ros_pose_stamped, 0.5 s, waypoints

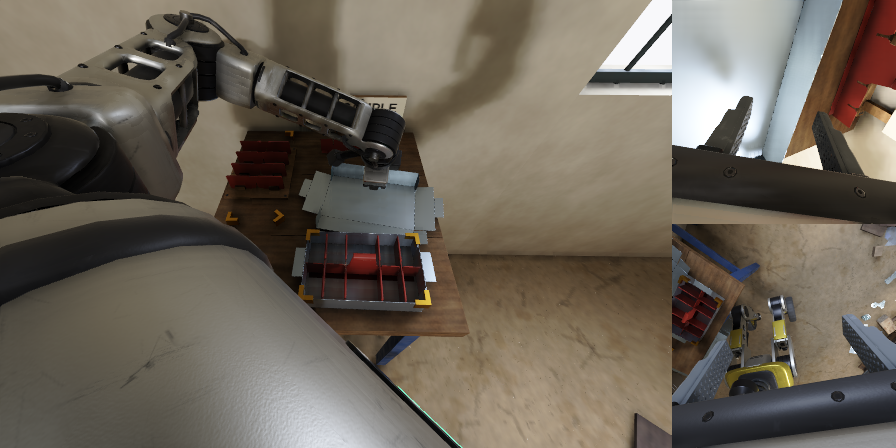R 338 -208 459, 0 0 -100, 0 -100 0, 110. L 495 284 55, 46 27 -85, 71 47 53, 61. Base. Head 42 54. Camera 94 49 463, 44 40 -81, 67 -74 0
right_pose: {position: {x: 0.3378, y: -0.2079, z: 0.4589}, orientation: {x: -1.000, y: 0.000, z: 0.000, w: 0.001}}
right_gripper: {position: 0.1100}
left_pose: {position: {x: 0.4946, y: 0.2844, z: 0.0547}, orientation: {x: 0.459, y: 0.844, z: 0.237, w: 0.144}}
left_gripper: {position: 0.0607}
base: {forward: 0.0000, left: 0.0000, turn_left: 0.000}
head: {pan: 0.738, tilt: 0.938}

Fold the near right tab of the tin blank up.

right_pose: {position: {x: 0.3380, y: -0.2078, z: 0.4585}, orientation: {x: -1.000, y: 0.000, z: 0.000, w: 0.000}}
left_pose: {position: {x: 0.4707, y: 0.2719, z: 0.0520}, orientation: {x: 0.246, y: 0.965, z: 0.067, w: 0.065}}
left_gripper: {position: 0.0697}
base: {forward: -0.0001, left: 0.0001, turn_left: 0.000}
